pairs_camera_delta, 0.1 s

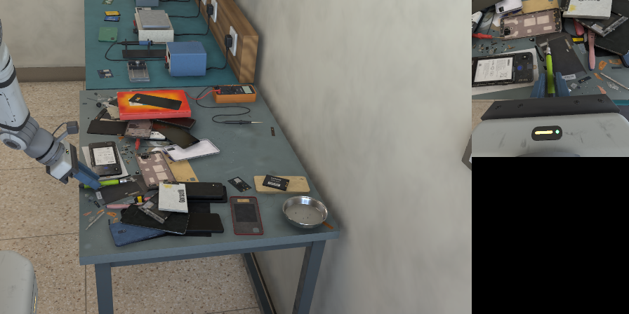R -356 60 1348, 61 53 59, 30 54 -79, 21. Camera 837, 8 -83 -55

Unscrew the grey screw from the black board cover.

position x=+0 y=-2 z=+0 rotation rx=+2.7 ry=+4.7 rz=-6.7
